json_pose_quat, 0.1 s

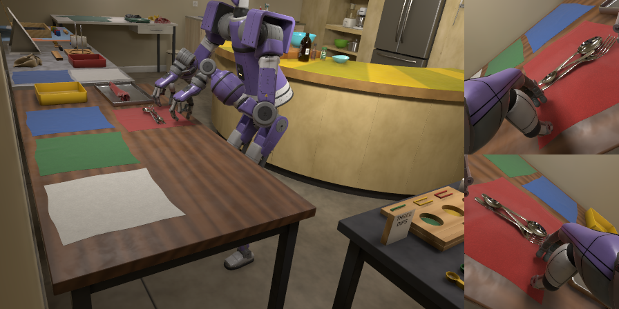R 376 -89 907, 0 0 -100, 100 2 0, 35, tips 15 22 125, 24 72 126, 7 72 125, -10 40 66. L 375 109 909, 0 0 -100, -100 -2 0, 36, tips 15 -21 124, 24 -72 126, 7 -73 125, -10 -40 66. Base. Camera 953 1445 1409, -48 -77 -41, -86 50 8
{"right": {"position": [0.376, -0.089, 0.907], "rotation": [0.001, 0.699, 0.715, 0.000], "gripper": 0.035, "thumb": [0.015, 0.022, 0.125], "index": [0.024, 0.072, 0.126], "middle": [0.007, 0.072, 0.125], "ring": [-0.010, 0.040, 0.066]}, "left": {"position": [0.375, 0.109, 0.909], "rotation": [0.001, -0.713, 0.701, 0.002], "gripper": 0.036, "thumb": [0.015, -0.021, 0.124], "index": [0.024, -0.072, 0.126], "middle": [0.007, -0.073, 0.125], "ring": [-0.010, -0.040, 0.066]}, "base": [0.000, 0.000, 0.000]}

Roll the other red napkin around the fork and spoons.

{"right": {"position": [0.375, -0.089, 0.899], "ring": [-0.010, 0.040, 0.065]}, "left": {"position": [0.375, 0.109, 0.901]}}
